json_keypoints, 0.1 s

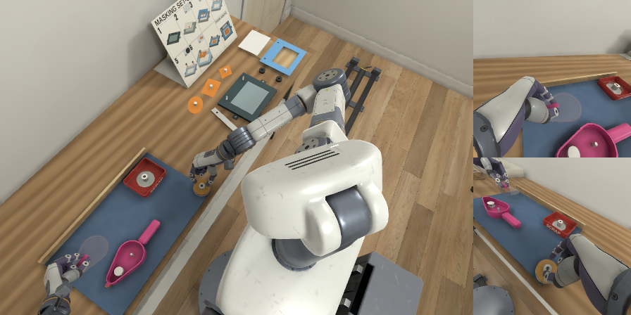R 361 -165 862, -14 38 -91, 94 35 0, 17, tips 15 24 124, 15 70 125, 7 44 74, -10 40 66, -21 40 59. L 497 232 881, 1 -68 -73, -100 -1 0, 0, tips 16 -37 125, 15 -60 126, 7 -44 66, -10 -42 59, -22 -41 53. Base. Camera 120 156 1789, 18 -45 -88, -85 -52 9
{"right": {"points": [377.2, -210.9, 971.3, 343.3, -171.4, 861.6, 378.2, -158.5, 861.8], "thumb": [15.0, 24.4, 124.2], "index": [14.8, 69.7, 125.3], "middle": [6.6, 43.6, 73.9], "ring": [-10.1, 40.1, 65.8], "little": [-21.3, 39.5, 59.0]}, "left": {"points": [496.0, 314.0, 969.1, 486.7, 232.0, 881.3, 506.7, 232.2, 881.4], "thumb": [16.0, -37.2, 124.8], "index": [15.5, -60.0, 126.0], "middle": [6.8, -43.8, 65.8], "ring": [-10.0, -42.3, 58.9], "little": [-21.8, -40.8, 53.3]}, "base": [0.0, 0.0, 0.000]}

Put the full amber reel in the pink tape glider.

{"right": {"points": [376.8, -212.5, 957.1, 343.2, -172.9, 847.4, 377.8, -160.2, 847.6], "thumb": [15.5, 24.3, 124.3], "index": [15.3, 69.9, 125.3], "middle": [6.4, 43.6, 73.4], "ring": [-10.2, 40.1, 65.9], "little": [-21.8, 39.6, 58.9]}, "left": {"points": [496.0, 313.9, 969.2, 486.7, 232.0, 881.5, 506.7, 232.1, 881.5], "thumb": [17.1, -44.4, 122.7], "index": [16.6, -52.7, 123.6], "middle": [6.7, -43.9, 66.0], "little": [-21.2, -40.7, 52.5]}}
